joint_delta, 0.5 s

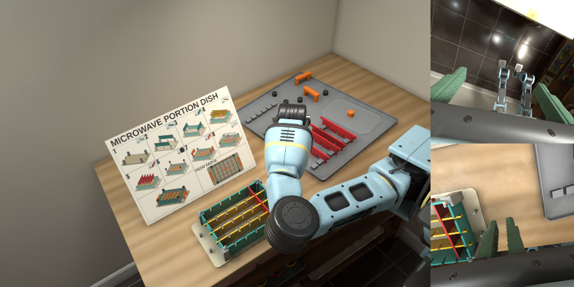R joints 128 9 76 134 -104 -94 -48, 162 -534 99, 0 0 -100, -99 12 0, 14. L joints 156 46 -89 116 -56 102 -106, 387 193 248, 0 0 -100, 0 -100 0, 110. Torso joints 349. Base. Camera 695 -97 905, -39 -60 -70, -76 64 -13

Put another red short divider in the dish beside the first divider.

R578768467474492566217500 B500500500
